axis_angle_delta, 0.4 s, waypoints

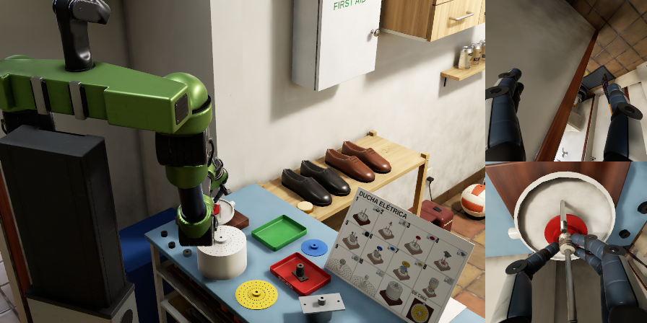R 619 -45 969, 11 25 -96, -87 48 3, 18, tips 0 -18 145, 12 16 146, -12 18 146. L 532 686 1112, 33 34 -88, -94 6 -33, 126, tips 0 75 145, 12 -74 147, -12 -74 147. Base. Camera -994 -765 2129, 82 30 -49, 34 -94 -2

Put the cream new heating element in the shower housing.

right position: 0.0 0.0 -0.3; gripper: 2.1; thumb: 0.0 -0.2 0.0; index: 0.0 0.3 0.0; middle: 0.0 0.2 0.0
left position: 0.0 0.0 0.0; rotation: 0.71 -0.70 0.00 0.1
base: 0.0 0.1 0.0
